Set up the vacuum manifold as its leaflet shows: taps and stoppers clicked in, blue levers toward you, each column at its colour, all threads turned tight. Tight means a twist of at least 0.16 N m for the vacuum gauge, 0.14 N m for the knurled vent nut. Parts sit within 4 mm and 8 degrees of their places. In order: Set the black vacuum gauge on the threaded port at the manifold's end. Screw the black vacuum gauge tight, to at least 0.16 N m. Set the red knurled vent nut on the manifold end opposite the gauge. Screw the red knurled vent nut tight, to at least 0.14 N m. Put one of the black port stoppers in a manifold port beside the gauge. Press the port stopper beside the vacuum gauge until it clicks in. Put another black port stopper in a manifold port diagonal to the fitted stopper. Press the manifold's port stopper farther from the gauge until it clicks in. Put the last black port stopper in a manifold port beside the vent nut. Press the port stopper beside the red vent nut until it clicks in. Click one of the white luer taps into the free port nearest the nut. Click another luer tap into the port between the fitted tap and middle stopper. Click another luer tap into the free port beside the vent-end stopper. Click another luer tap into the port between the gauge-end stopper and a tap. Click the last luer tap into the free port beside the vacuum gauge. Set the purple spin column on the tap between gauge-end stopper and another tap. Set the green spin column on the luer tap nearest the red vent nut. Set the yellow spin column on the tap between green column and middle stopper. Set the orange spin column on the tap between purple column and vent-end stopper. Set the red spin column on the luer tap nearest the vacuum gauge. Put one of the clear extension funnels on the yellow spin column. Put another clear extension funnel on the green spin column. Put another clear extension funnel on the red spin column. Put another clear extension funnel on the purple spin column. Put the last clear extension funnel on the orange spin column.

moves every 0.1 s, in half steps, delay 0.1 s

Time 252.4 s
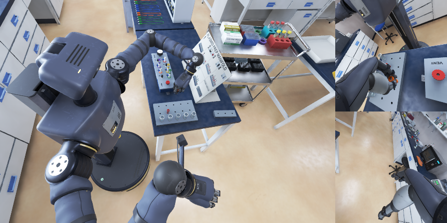C559 R539638262500600500599500483096t515488623i521606624m504606625r487607622l472604602e475621202 L534685404500600500563500578005t515463624i524445625m506442625r490459557l478459552e489639459

L450474596501440502500m500505498
L450476599501440502500r500499499
L450478599500440500500i498506498r500498499
L450482599500440500500e375486498
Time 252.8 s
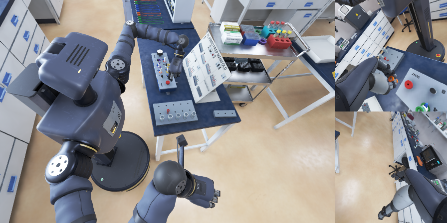C559 R539638262500600500599500483096t515488623i521606624m504606625r487607622l472604602e475621202 L523679425500600500523500597004t515463624i524446625m506442625r490458556l478458551e460634466

L450486599501438502500
L452492598501440502500
L456500590501446502500
L463508574500454500500
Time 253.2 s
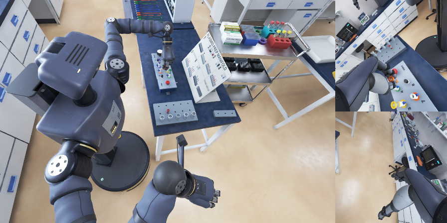C559 R538638262500600500599500483096t515488623i521606624m504606625r487607622l472604602e475621202 L512677446500600500478500598005t515464624i524445626m506442625r490457556l478458551e435630464

L477514548502470499500
L487518525502484499500
hold
L500504503
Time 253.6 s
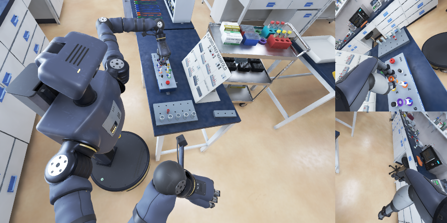C559 R538638262500600500599500483096t515488623i521606624m504606625r487607622l472604602e475621202 L507680455500600500459500591005t515464624i524445626m506442625r490457556l478458551e425629461

hold
hold
L498510497
L496518495
